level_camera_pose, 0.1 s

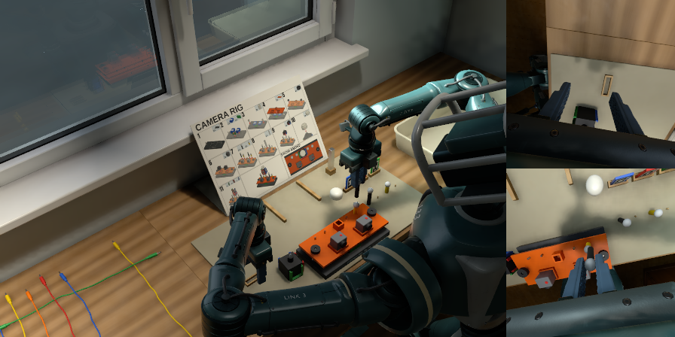R 236 1015 1102, 0 100 1, 79 -1 61, 16. L -54 1072 853, 0 100 0, -53 0 85, 60. Base. Camera 1188, -3 65 76, 100 5 0
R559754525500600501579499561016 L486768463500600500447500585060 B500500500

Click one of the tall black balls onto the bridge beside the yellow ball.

R553757518500600500579500561007
